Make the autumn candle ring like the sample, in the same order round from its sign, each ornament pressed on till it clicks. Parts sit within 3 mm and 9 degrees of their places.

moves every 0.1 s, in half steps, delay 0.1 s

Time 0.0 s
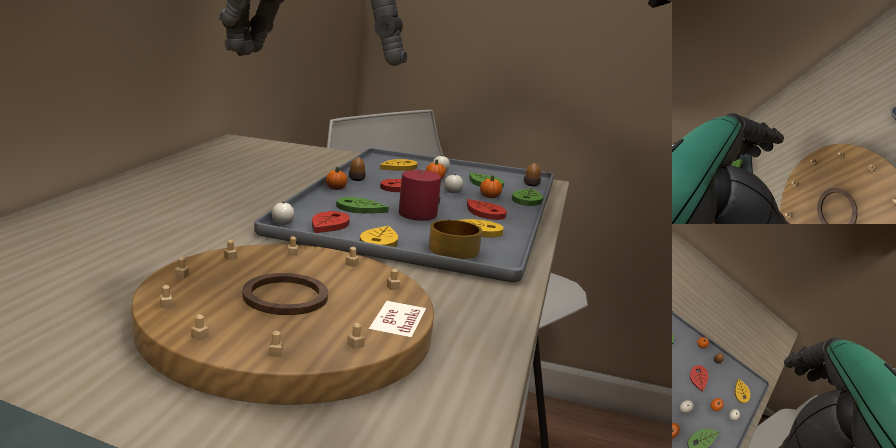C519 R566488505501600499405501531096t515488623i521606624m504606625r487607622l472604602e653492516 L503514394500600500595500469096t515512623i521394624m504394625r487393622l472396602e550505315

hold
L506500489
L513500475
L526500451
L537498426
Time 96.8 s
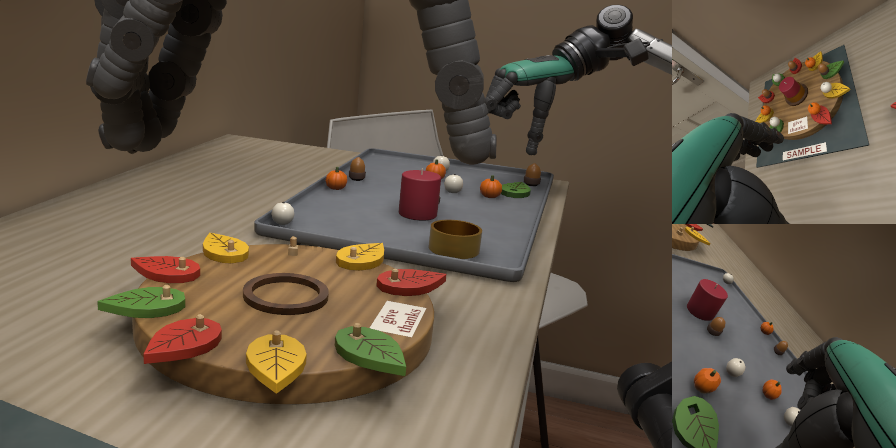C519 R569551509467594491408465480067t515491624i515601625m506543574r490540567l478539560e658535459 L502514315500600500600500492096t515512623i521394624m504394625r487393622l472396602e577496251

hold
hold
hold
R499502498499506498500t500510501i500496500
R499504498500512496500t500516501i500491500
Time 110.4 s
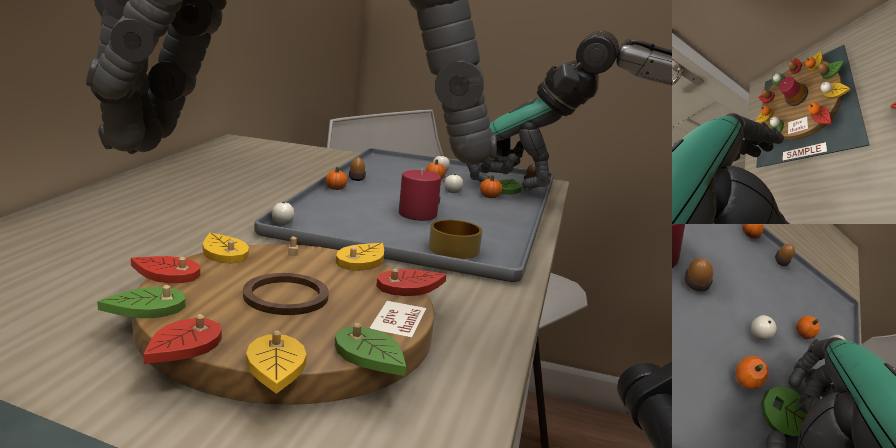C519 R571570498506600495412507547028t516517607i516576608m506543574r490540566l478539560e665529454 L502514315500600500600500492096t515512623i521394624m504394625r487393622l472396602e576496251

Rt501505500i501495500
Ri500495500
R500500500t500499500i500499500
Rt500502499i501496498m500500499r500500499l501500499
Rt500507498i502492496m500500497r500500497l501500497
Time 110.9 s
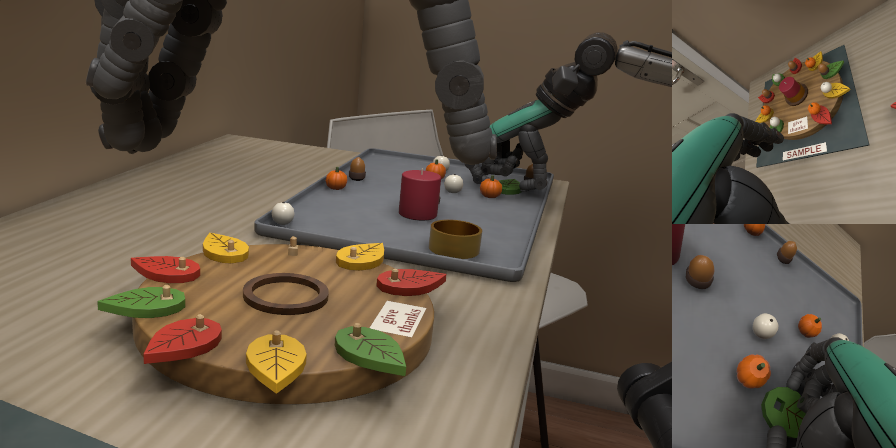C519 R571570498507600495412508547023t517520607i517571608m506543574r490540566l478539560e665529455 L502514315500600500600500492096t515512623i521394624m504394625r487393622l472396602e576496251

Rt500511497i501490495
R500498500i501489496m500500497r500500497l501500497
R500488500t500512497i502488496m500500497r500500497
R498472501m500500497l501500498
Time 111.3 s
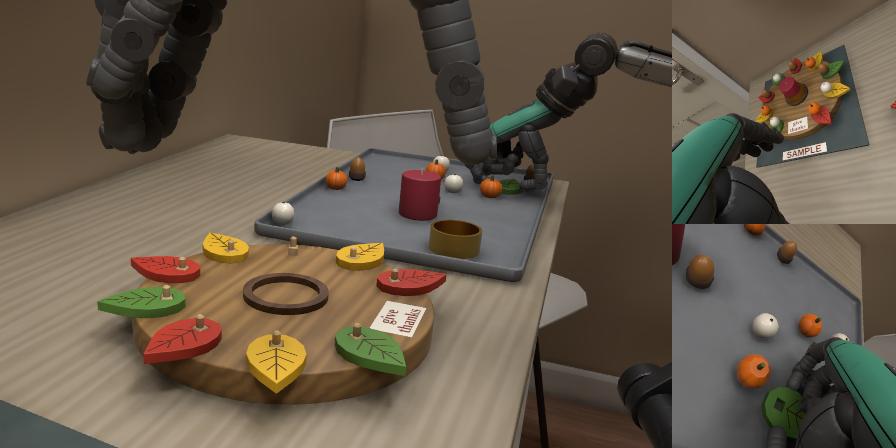C519 R571570498507600495412508547022t517520607i517571608m506543571r490540563l479539556e665529455 L502514315500600500600500492096t515512623i521394624m504394625r487393622l472396602e576496251

R498450501t500512496m500500497r500500497l500500498
R500432500e491504515
R500416500m500500497r500501497l500500498e482514518
R498408501
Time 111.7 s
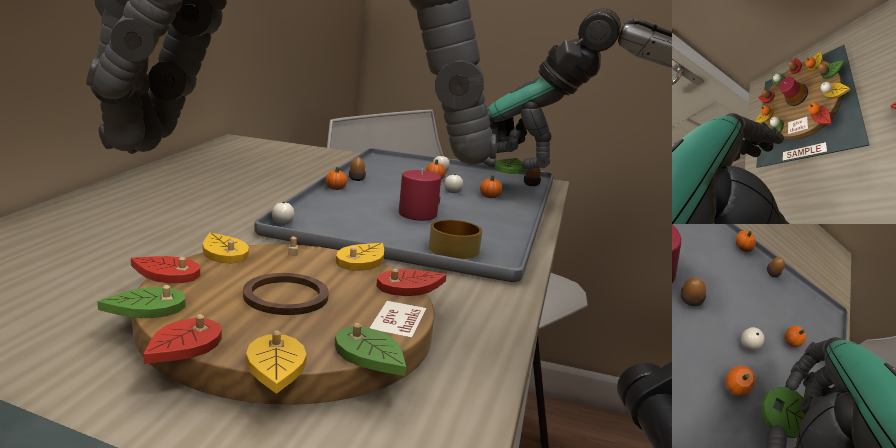C519 R570561498506600495412508547022t517520607i517571608m506543568r490540560l479539554e665529457 L502514315500600500600500492096t515512623i521394624m504394625r487393622l472396602e576496251

R498408501m500500497r500501498l500501498
R500416500
R500434500
R498456501m500501499r500501499l500501499
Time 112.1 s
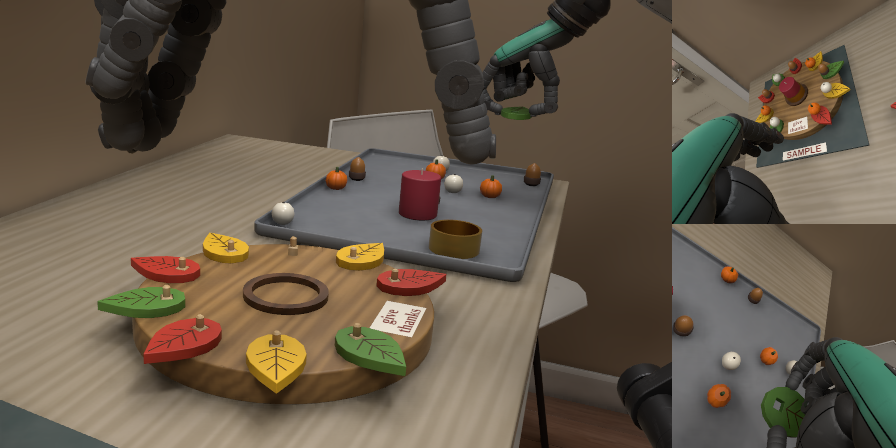C519 R570542499506600496412508547022t517521607i517571608m507543564r490541557l478540552e660529464 L502514315500600500600500492096t515512623i521394624m504394625r487393622l472396602e576496251

R498478501
hold
Rm500501499r499502499l500501500
hold
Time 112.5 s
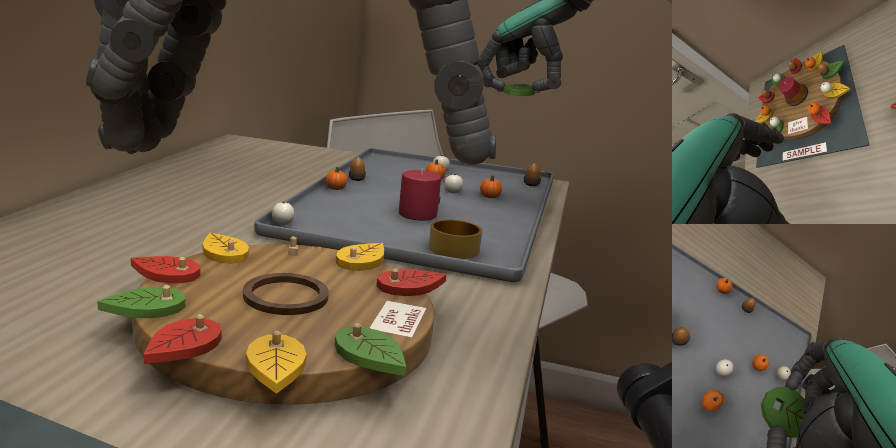C519 R570536499507600495412508547023t517521607i517571608m506545562r490543556l478542551e658528468 L502514315500600500600500492096t515512623i521394624m504394625r487393622l472396602e576496251

hold
R499502498
R494504496
R485506491
R477508486500498500500e484512509
R468512481e477518512
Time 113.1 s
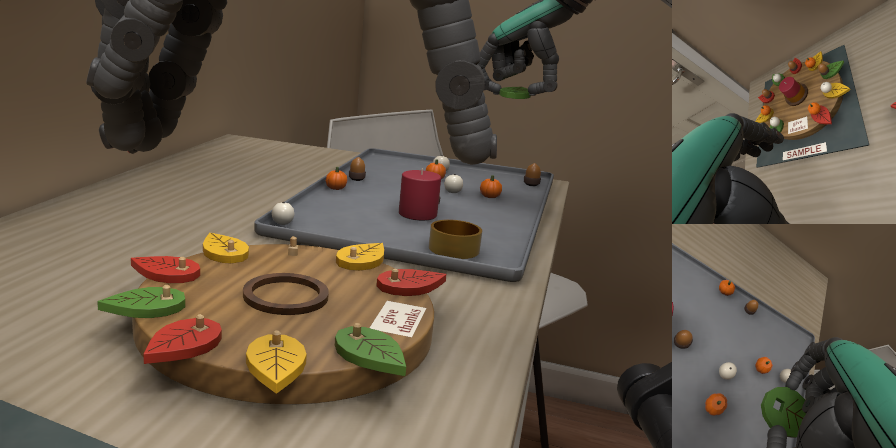C519 R568537497507600495412508547023t517521607i517571608m506545562r490543556l478542551e658528469 L502514315500600500600500492096t515512623i521394624m504394625r487393622l472396602e576496251

R460514477498496501500e474518515
R454516471498494501500e469514519
R448514467500492500500e460514525
R443514461500492500500e453516528
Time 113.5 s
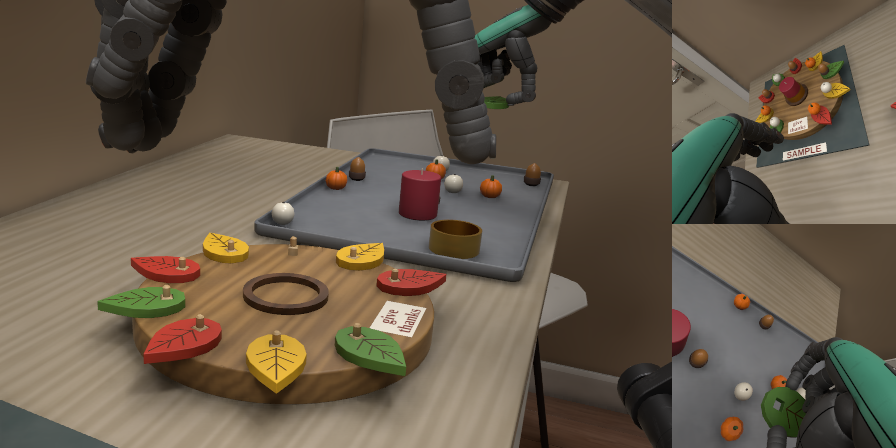C519 R559540492507600495410508543023t517521607i517571608m506545562r490543556l478542551e652531472 L502514315500600500600500492096t515512623i521394624m504394625r487393622l472396602e576496251

R438512454500492500500e446516531
R435506447501490502500e439512531
R434502440501488502500e435510531
R435500436501488502500e430506531
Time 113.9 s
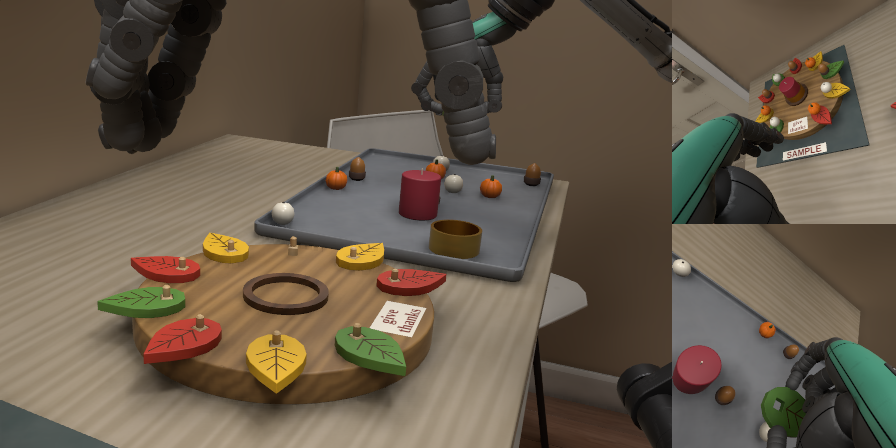C519 R546542482507600496408508537023t517521607i517571608m506545562r490543556l478542551e640534479 L502514315500600500600500492096t515512623i521394624m504394625r487393622l472396602e576496251

R436498433501488502500e426502530
R438494434498486501500e421498528
R441492436498486501500e419496525
R446488436498486501500e421494519
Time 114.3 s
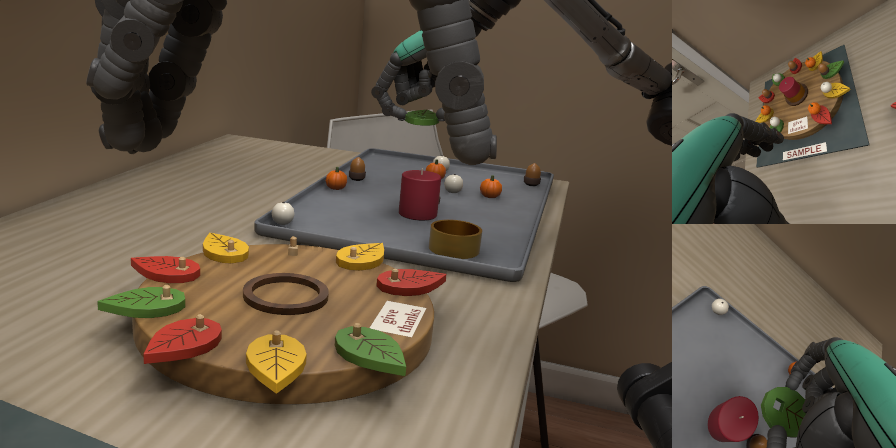C519 R533542468508600497404508528023t517521607i517571608m506545562r490543556l478542551e624534486 L502514315500600500600500492096t515512623i521394624m504394625r487393622l472396602e576496251

R450488436498486501500e423494512
R455486438499486503500e426496504
R460486439499488503500e428498499
R462484438498488501500e428500493
